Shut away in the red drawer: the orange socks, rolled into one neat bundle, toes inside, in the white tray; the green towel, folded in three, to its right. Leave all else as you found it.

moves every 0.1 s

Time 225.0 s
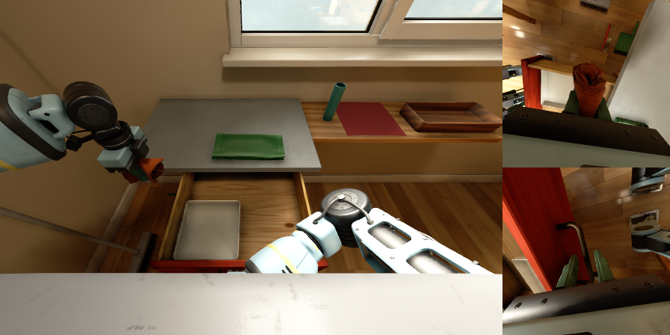C552 R490650260500594534501534406031e552591287 L425602321500600500500500600020e369546270 E500552

R506464497495500500500e504485511 L530523480
R510465504493500500500e509472519 L530522480
R513467509492500501500e514460524 L531523481
R516470513492501501500e521460521 L531526482500499499500
R520473517494501500500 L530529484
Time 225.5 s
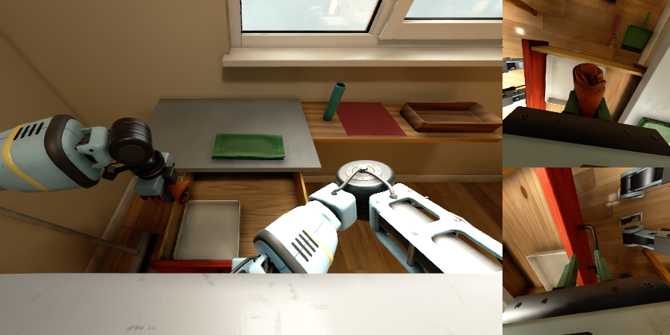C552 R496632263499597522500522403031e558575297 L442615311500600500500500600020e375553276 E500552

R522477521 L529533486500499500500
R524482524498500500500 L529538488
R525484527499500500500 L527542491e522522514
R526485529 L525543493
R527487529 L520540495
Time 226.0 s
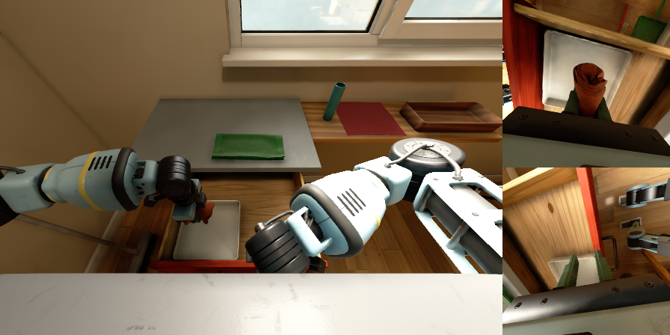C552 R509621276499598519500519402031e579564299 L457636305500600500499500600020e386564283 E500552

R527487529 L514537496
R526487528 L509533498
R527486528 L505530499
R527486528 L501528500
R527487529 L500527500
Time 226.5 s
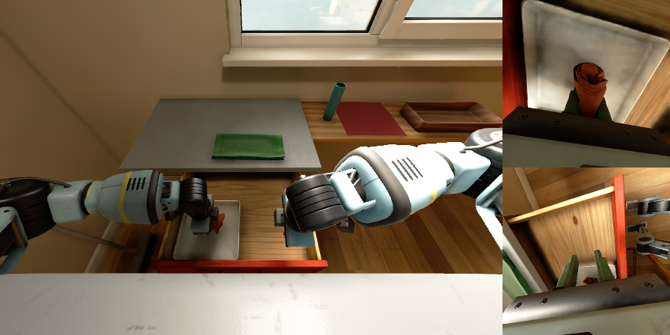C552 R524614292499598519500519402031e601554293 L462654304500600500499500600020e393575283 E500552

R521490522 L500521500
R510495510 L500510500
hold
hold
hold
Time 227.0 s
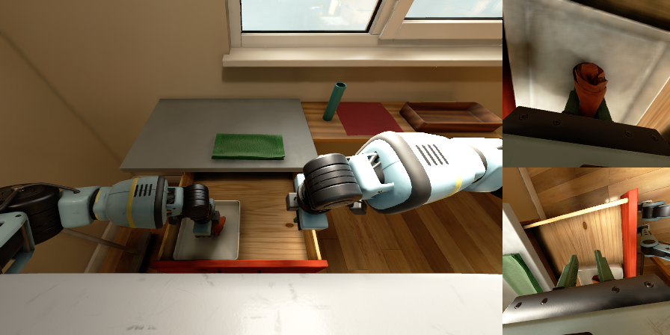C552 R529611297499598520500520402031e607552290 L462660304500600500499500600020e394578283 E500552

hold
hold
L500499500
hold
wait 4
R500500500500500500529 L500500500500500500540
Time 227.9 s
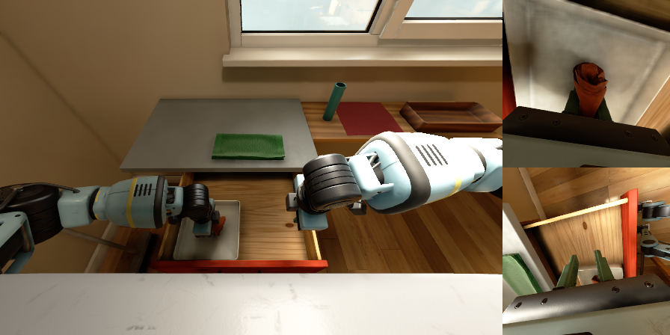C552 R529611297499598520500520402031e607552290 L462660304500600500499500600020e394578283 E500552

L500500500500500500540
L500500500500499500540
L500500500500499500540e501497502
L500500499500500500540
L501500500500500500534
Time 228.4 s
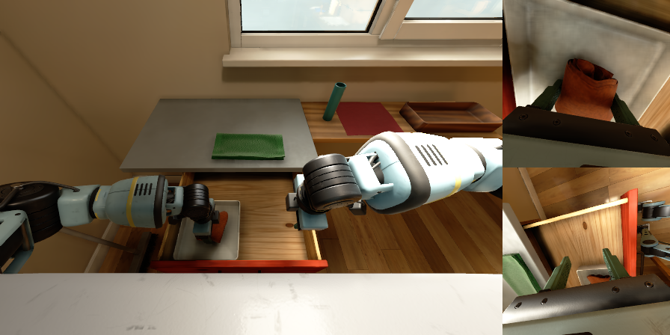C552 R529611297499598520500520402060e607552290 L462660304500600500499500600090e394577283 E500552

hold
L500500500
R499500502 L499498500
R497499513499500500500 L499484500
R494497526 L500467501
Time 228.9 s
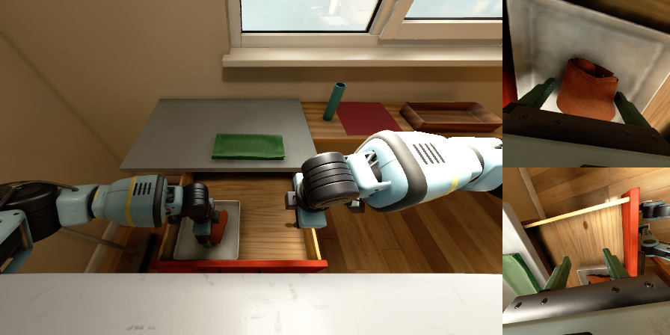C552 R529611300499598519500519402060e606552291 L462657304500600500499500600110e393576283 E500552

R493496533499501499500 L500458504500501500500
R493497534499501499500 L499456506
R493497533499501500500 L500454510
R492497533 L501453514e498474508
R492497533499500500500 L502455520e502474509
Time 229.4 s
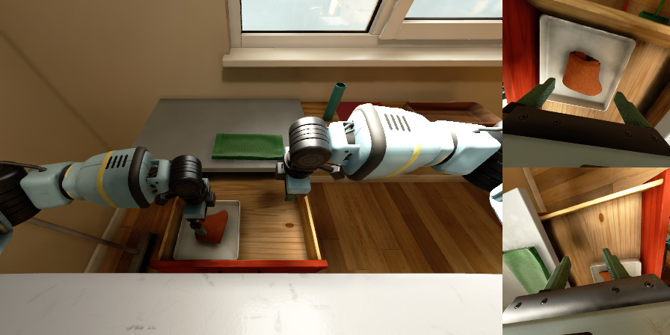C552 R525609318500599517499517401060e600550294 L462633308500600500500500600110e390564286 E500552

R493497533499500500500 L503459525e505477510
R493497534499501500500 L506466532502500500500
R493497533 L509473537505501500500
R493496533499501500500 L511476543506501500500
R494498533 L512481545505501500500
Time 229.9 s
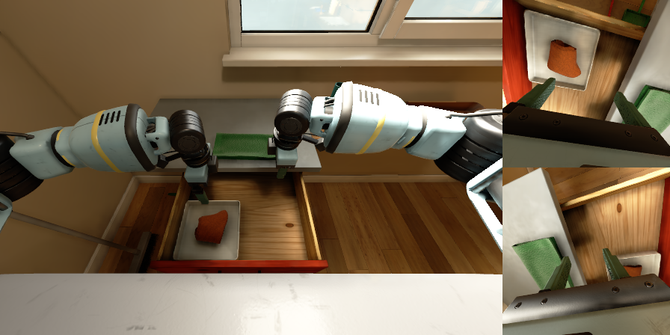C552 R521607336500599514498514401060e591549298 L465614326500600506501494600110e396554292 E500552

R495501533 L512485546506501500500
R496504533500500500500 L511488546506501500500e524491512
R498506533 L509493546505501500500e525493511
R499508533 L507500547e527498510
R500511532 L504508547e530503510
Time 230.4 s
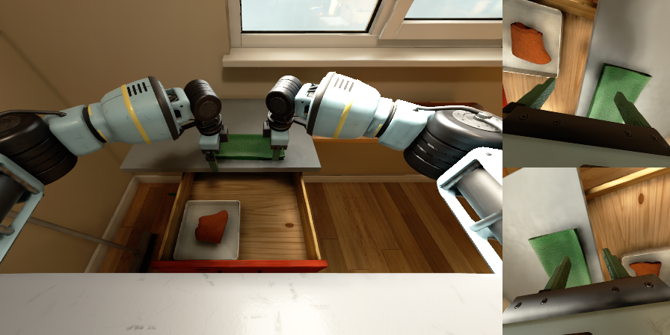C552 R519610355500599513498513401060e580551301 L471610352500599513502487599110e410551299 E500552

R501512531 L502512545501500500500e532505509
R501508520 L501509529
hold
R500499500
hold
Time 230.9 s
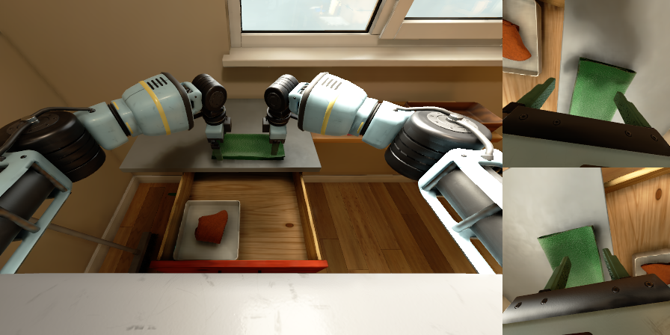C552 R519613363500599514498514401060e574552302 L471613364500599514502486599110e419553301 E500552

hold
hold
L500501500
R500500500 L500501500
hold
hold
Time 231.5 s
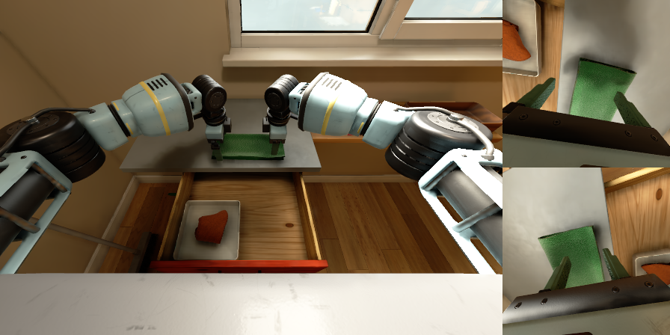C552 R519613363500599514498514401060e574552302 L471613364500599514502486599110e419553301 E500552

R500513500499501500500 L501513502500501500460
R500525499499502500500 L501525503500502500460
R500528499500502499500 L500528503500502500460
R500522500500502500500 L501522502501502500464
R500517499500501500500 L500517500
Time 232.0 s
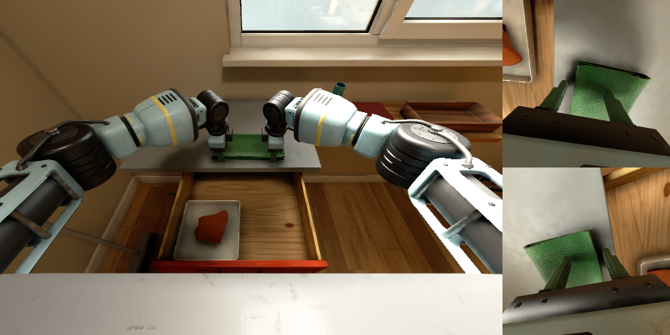C552 R519624363501599513494513401060e572558301 L472624365501599514506486599061e421558301 E500552

R500512499e498503499 L500512500
R499507500 L500507500
R500503500
hold
hold
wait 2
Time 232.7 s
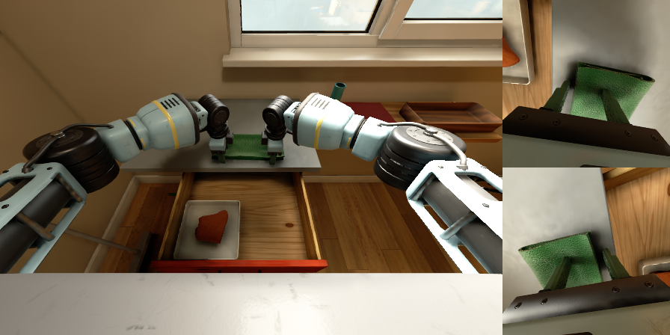C552 R519627363501599514495514401060e572559302 L472626366501599515505485599060e422560301 E500552

R500501500500500500460 L500503500499500500460
R500501500500500500460 L500503500499500500460
R500501500499500500460 L500502500500500500460
R500502499499500500490 L500502499500500500490
R500502499499500500490 L499503499499500500490
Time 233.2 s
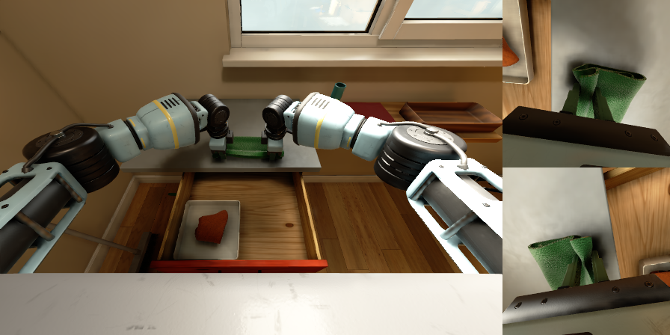C552 R519626363501599514495514401027e572559302 L472626366501599515505485599031e422560301 E500552

R501503499499500500490 L499504499499500500490
R501503501499500500490 L499503500499500500490
R501503501499500500490 L499504499499500500490
R501502500500500500490 L499504499499500500490
R501503499499500500490 L499504499499500500492
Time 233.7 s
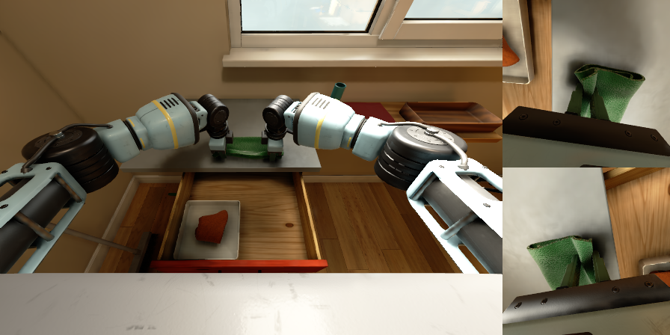C552 R519626363501599514495514401017e572559302 L472626366501599515505485599015e421560301 E500552

R501503499499500500490 L499504500499500500493
R500503499499500500492 L499504500499500501493
R501504500499500500493 L499504500499500501493
R501504500499500500495
R501504500499500499495
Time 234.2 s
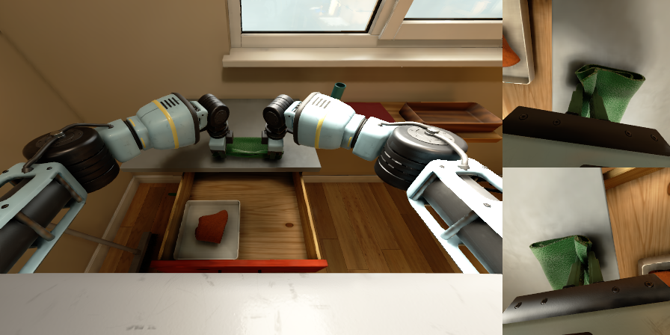C552 R519626363501599514495514401009e572559302 L472626366501599515506485599013e422560301 E500552

R501504500499500499495
hold
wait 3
R501490503 L500489503499499500500
R501475505500501500500 L500475506
R502464503500502500500 L502465508500501500500
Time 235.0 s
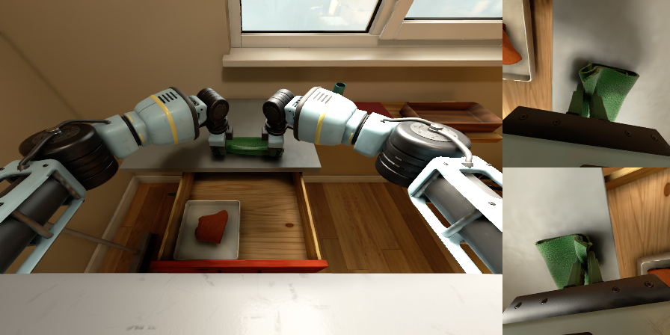C552 R519621364501599514494514401008e572556302 L472621366501599514505486599012e422557301 E500552

R504461498500503500500 L505462505501503500500e502478503
R506461492500506500500 L508461502503506500500e500477503
R508463485500510500500 L511462500504510501500
R510467478500513500500e523481497 L514467497504512501500
R510473472500514501500e526483495 L518473493504513501500
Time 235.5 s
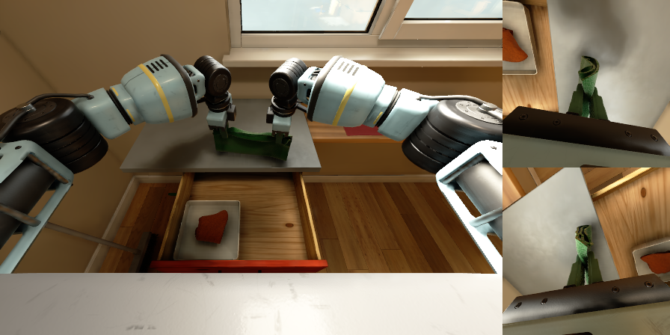C552 R522601358503599514480514403008e581546301 L477601368502598519519481596012e422547302 E500552

R510482465499516501500 L521482487503516502500
R510489459499518501500 L524489483502518503500
R511496455499519501500 L526496480501518503500
R511499453499520501500 L528499478502518503500
R510501452498520502500e523501490 L528500477502519503500
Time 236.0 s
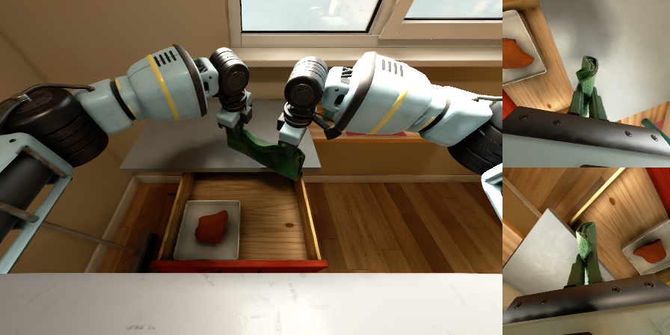C552 R528595336505599512450513414008e596544297 L490595358504597522549479584011e425544303 E500552

R510501452498519502500e521500490 L528500477502519503500
R510501452499519501500e520502490 L528500478502518503500e512495501
R509502453499520501500e518503490 L528502478502518504500
R508505455499520502500e515504491 L529505478502519504500
R507510457499521502500 L530509479502520504500
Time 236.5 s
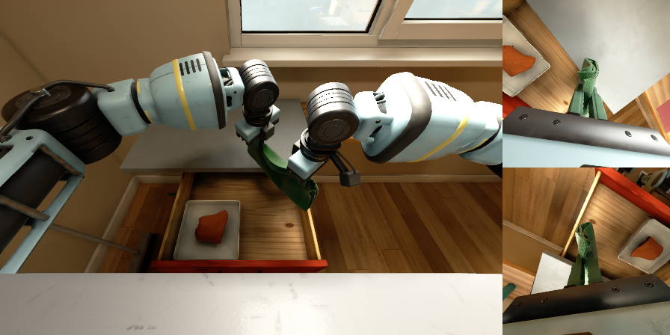C552 R534596310506599509423510438007e606545291 L505596346505597524577481561010e432543304 E500552

R505515460500522502500 L532514481504521505500
R502519464501523502500 L534519482505522506500
R501525469501524502500 L532525484506523507500
R500529474501524502500 L530529487506522506500
R499534482501518501500 L525533492506517503500
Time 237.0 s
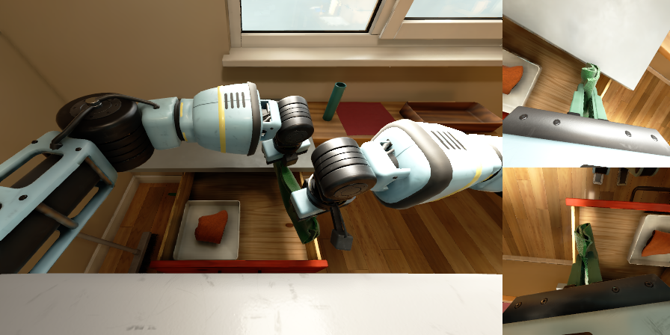C552 R535607292506600508403508476007e609553288 L523607337505595531596488523010e446547303 E500552

R498537489501512500500e495521499 L519537496506511501500e517515496
R498540495501509498500 L514539499506508500500
R497540499501509498500 L511539501505508500500
R495540500501508498500 L507539502505508500500
R493537502501507497500 L503537502506507498500
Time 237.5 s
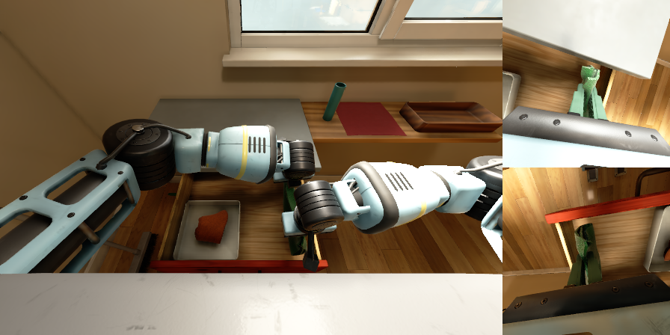C552 R534628289510599508401510494007e605566288 L530628336509592539599488505010e453558300 E500552

R490534502501505495500 L498535502505506496500
R487530502501504493500e471517509 L493531503504505494500
R484527502501503493500e467515509 L488527503504504493500
R482525502500502493500e467515507 L485525502503503494500
R482522501500501494500 L483522501502502494500
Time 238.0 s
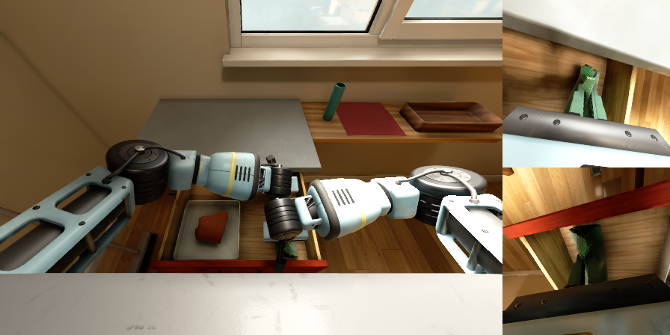C552 R526645290522597508402522501007e590576292 L526645338521587545598479496010e446568299 E500552

R482521500500500495500 L482521500501501494500
R481519500500500495500 L481520500501501495500
R480519500500500494500 L481519500501501495500
R480519500500501494500 L480520500501501494500
R482517500500501495500 L481518500501501495500
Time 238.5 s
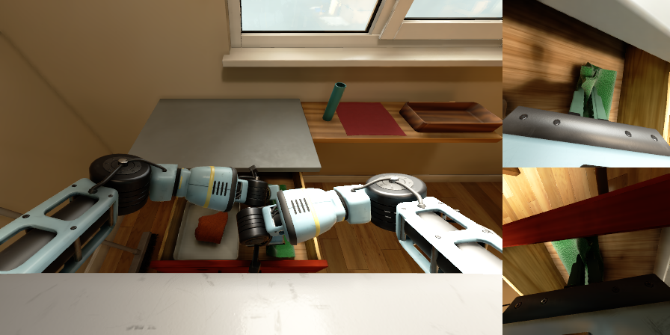C552 R516656290532594508405532502007e572584292 L516656338530584546595469493010e433575297 E500552

R489510500 L489511500500501497495
hold
R500501499 L500502500
L500501500
hold
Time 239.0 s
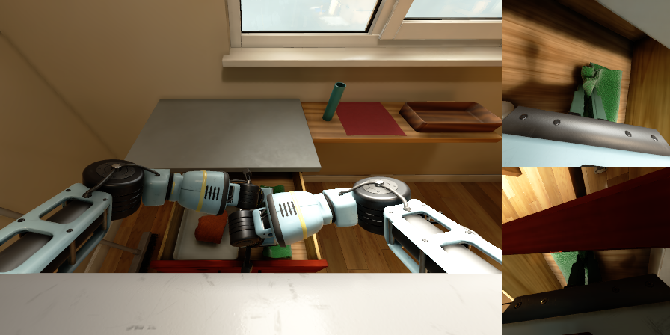C552 R513659290534594508406534502007e568586292 L513659337533583545594467493009e430577296 E500552

hold
hold
R500501500501500500533 L500500501500500500531
hold
hold
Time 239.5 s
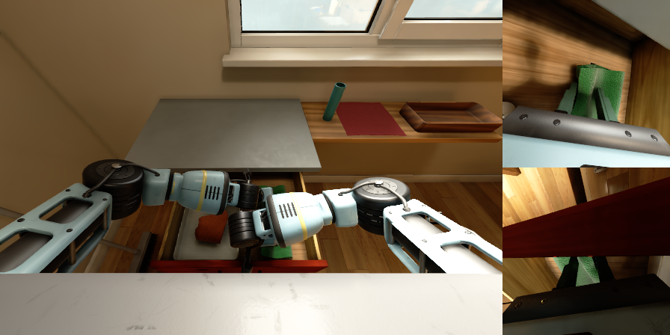C552 R513659290534594509406534502038e568586291 L513659338533583545594467493040e430577296 E500552

hold
R500498500 L499497499
R496491500 L491479495
R491482501e492491506 L481460492499499501500e474472508
R489478500 L476451491495493504500e478462510
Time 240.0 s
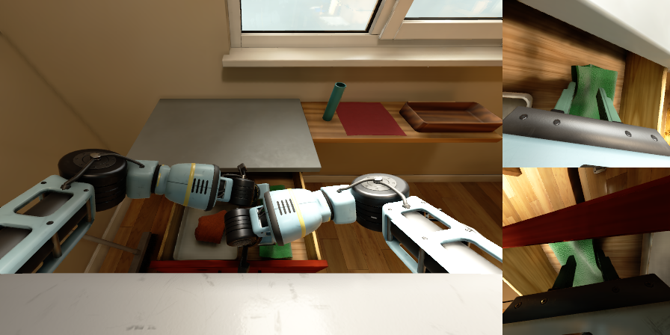C552 R510654290534594509406534502040e567584293 L507647335531584545595468495040e424571298 E500552

R491479500 L475451491490486508500
R495480499499500501500 L476452491486482511500
R498481499500499504500 L474454490484480512500
R501482498500499508500 L469458489486479509500
R504483496500500510500 L464463490488479505500
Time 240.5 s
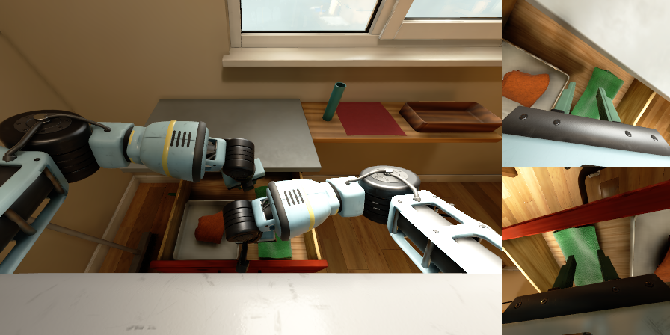C552 R509643289526596509403526501040e569580295 L493623330503596529593487534040e419552301 E500552

R507484496500500512500 L458470491491478501500e469480494
R509484496500499512500 L453475491494477497500e459484488
R509484496500499512500 L450479491496477496500e453489483
R508483496500499512500 L448481492496477496500e453491479
R509483494499499509500 L447483492496477496500e453493475
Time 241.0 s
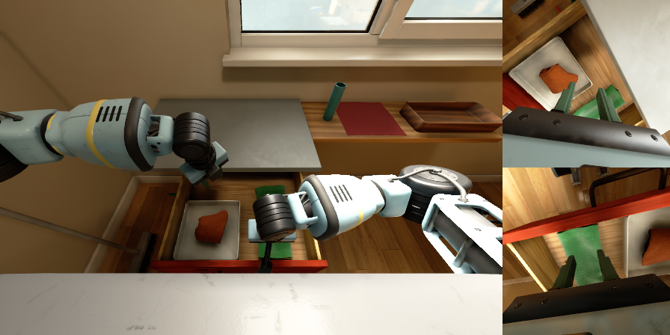C552 R513634287504600509400504500040e586576293 L466610325499598520570487570040e397544294 E500552

R509481493499500505500 L447482492496477496500e454492471
R508482491498500502500 L447483491496477496500e457493468
R506482491497500501500 L451483492497479496500e462493467
R504488494 L470490495498487497500
hold
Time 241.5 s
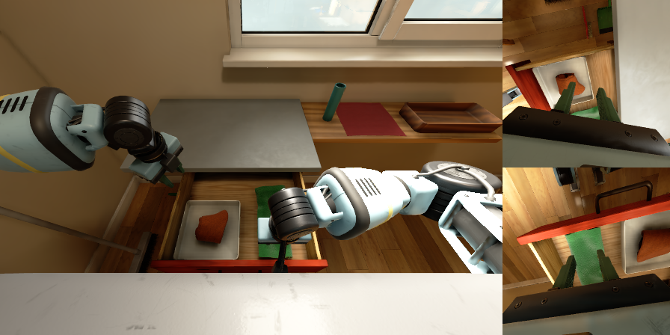C552 R517626283500600506400500499040e593573292 L444603321501599515542486590040e377541279 E500552

L500501500
hold
R499501497500500500460 L500500500
R497504478502500500500
R496508459505500499500e482515501
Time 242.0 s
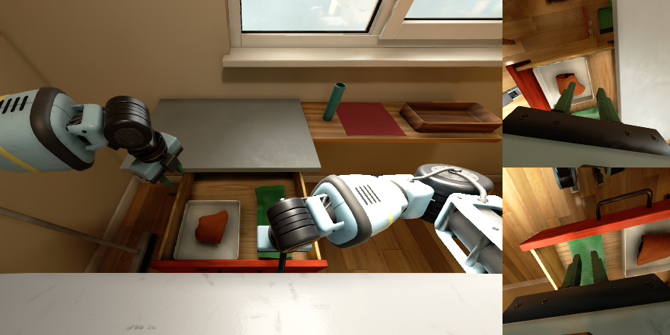C552 R516627277500600508400500499012e592574291 L444603321500599514542487590040e376541278 E500552

R496512457507500500500e478520500
R496518464507501500500e479523496
R498526475507501500500e483524492
R499532486508500500500e489521491
R500534496509499500500e494517491
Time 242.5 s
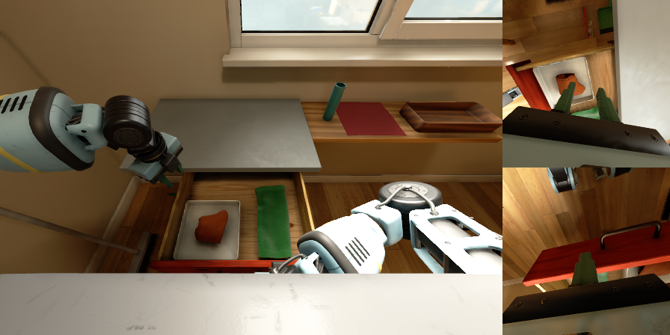C552 R515640262501598522400500500000e582586289 L444603321500599514542487590040e376541278 E500552

R500531505509499500500e497512493
R500524514510500500500e499506496
R501516523511500500500
R500508533513500500500
R501504544516500500500e500491507
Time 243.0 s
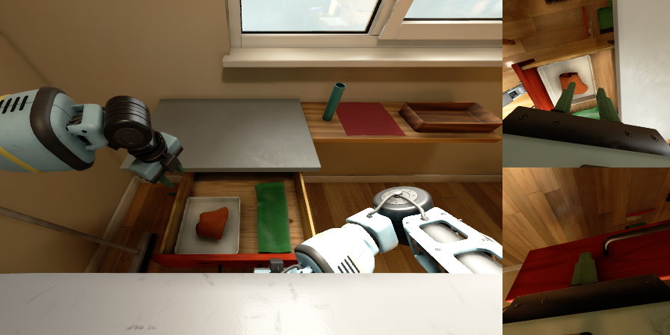C552 R515649273500591542400500500000e581589288 L444603321500599515542487590040e376541279 E500552

R501504553517500500500e501487509
R501503557518501500500e501487507
R501502557517501500500e501488506
R501501556516500499500e501489506
R502501557513500499500e502489506
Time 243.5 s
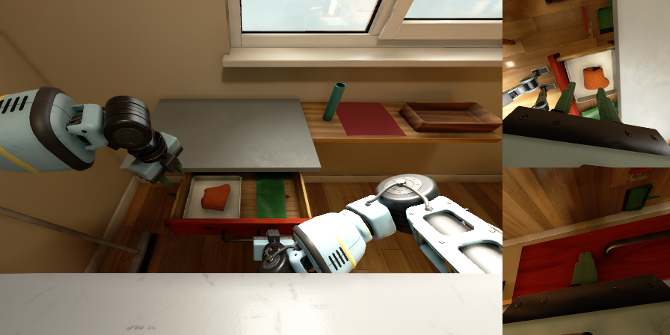C552 R514651300500574567400501499000e581583291 L444603321500599515542487590040e376541279 E500552

R502501556510501500500e502488506
R502500556509501500500e501489506
R502500555508501500500e499490505
R502499554508501500500e498492504
R502499552508501500500e496494504
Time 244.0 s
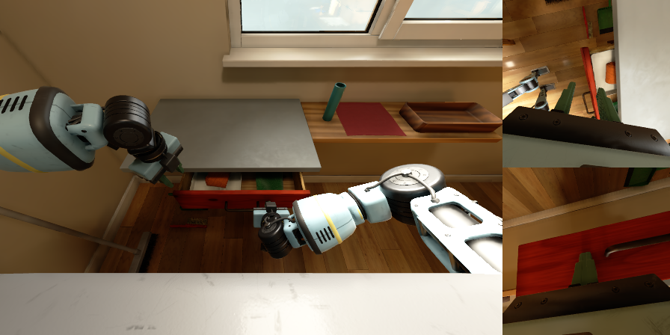C552 R514651327500564577400500499000e581578294 L444603321500599515542487590040e377541279 E500552

R502498548508501500500e495495504
R502498542506501500500e495496503
R502498536505501500500e495497502
R502498531504501500500e495498502
R502498526e496498502
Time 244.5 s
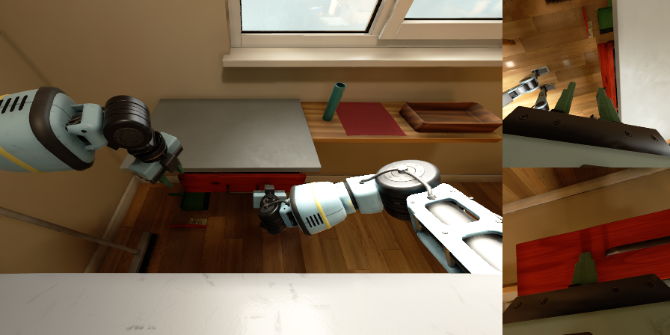C552 R514651344500557582400500499000e578576295 L444603321500599515542487590040e376541279 E500552

R502498521e497497502
R502498514
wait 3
R502498506
R502498508
R502498509
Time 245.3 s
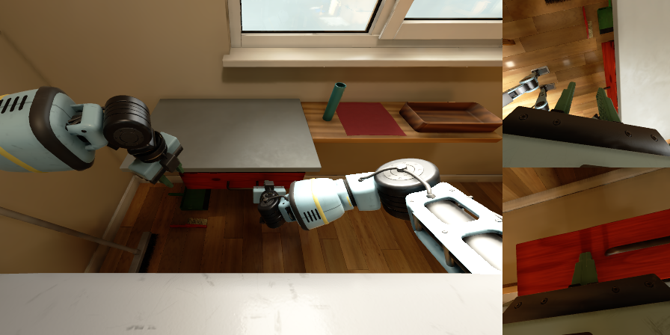C552 R514651348499557582400500499000e577576296 L444603321500599515542487590040e377541279 E500552

R502498510
R502498510
R502498511
R502498511
R502498510
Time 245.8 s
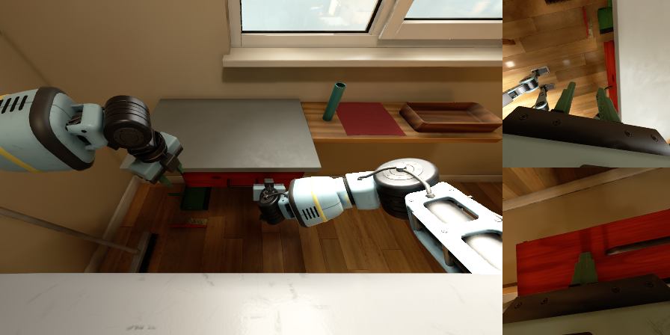C552 R514651351499557582400500499000e577576296 L444603321500599515542487590040e377541279 E500552

R503498510
R503498512
R503498514
R500501501500500500500
hold
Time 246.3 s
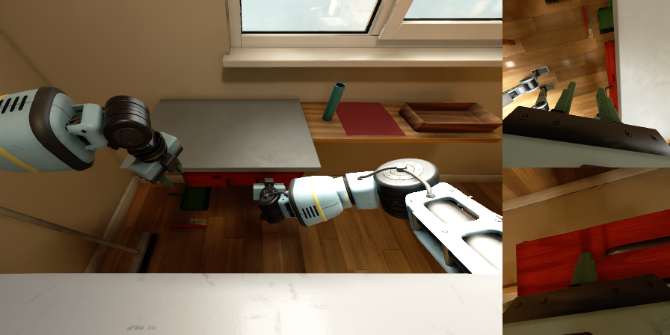C552 R514651351499557582400500499000e577576296 L444603321500599515542487590040e376541279 E500552

hold
hold
hold
hold
R502487486496501500540e508489503
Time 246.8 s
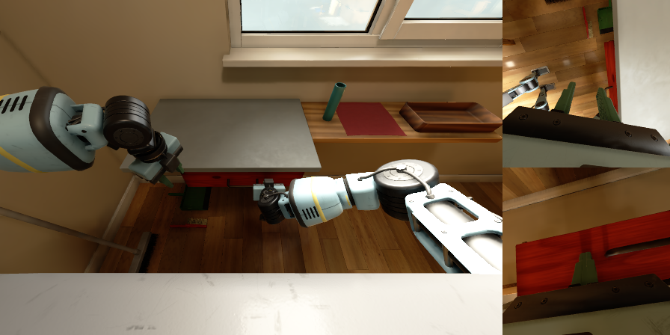C552 R514652350499557582400500499000e577576295 L444603321500599515542487590040e376541278 E500552

R504475471492501500500e517480504
R507469466489501501500e522475504
R511469468487501501500e524473503
R513467471485501500500e525471501
R515465473484500500500e525469499
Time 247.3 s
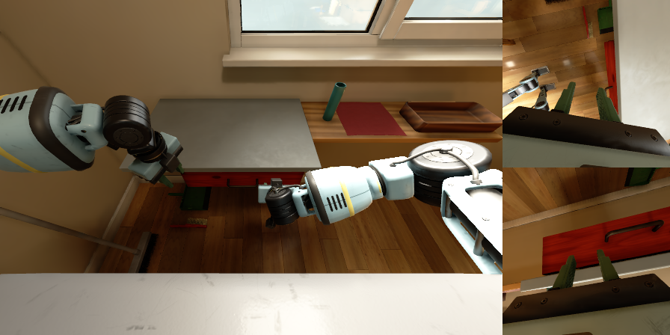C552 R519636334500573569400500500040e589563297 L444603321500599515542487590040e376541278 E500552

R516464473484500500500e526468497
R515467475485500500500e523472495
R509478484491500500500
R503492494496500500500
hold
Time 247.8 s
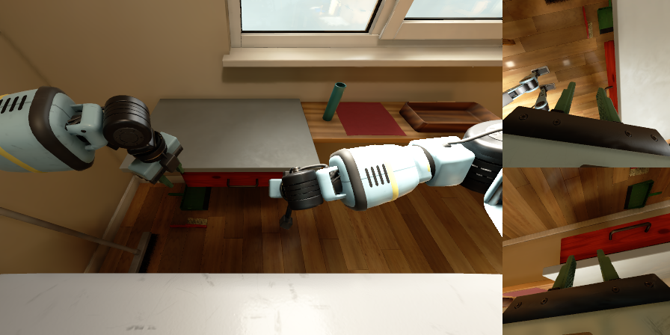C552 R525623325499585553400500499040e598552295 L444603321500599515542487590040e376541278 E500552

hold
hold
hold
hold
hold
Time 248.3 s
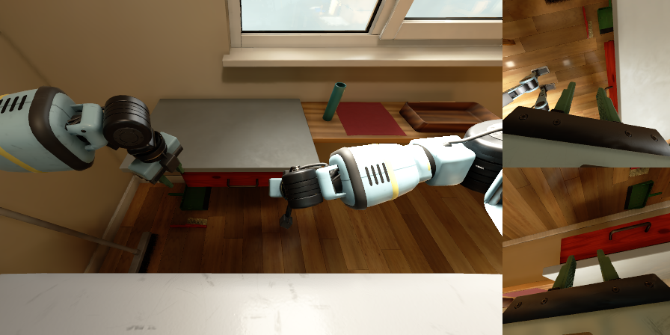C552 R525623325500585553400500500040e598552295 L444603321500599515542487590040e376541278 E500552

hold
hold
hold
hold
hold
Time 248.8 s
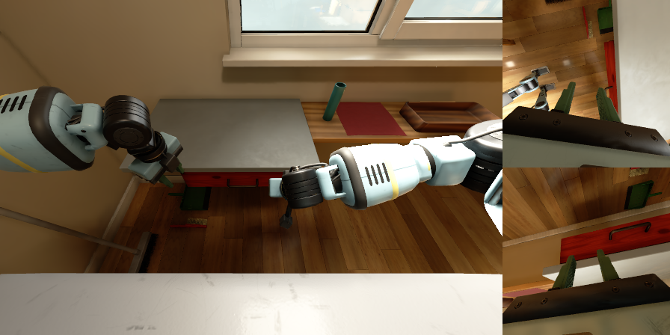C552 R525623325500585553400500500040e598552295 L444603321500599515542487590040e376541278 E500552

done
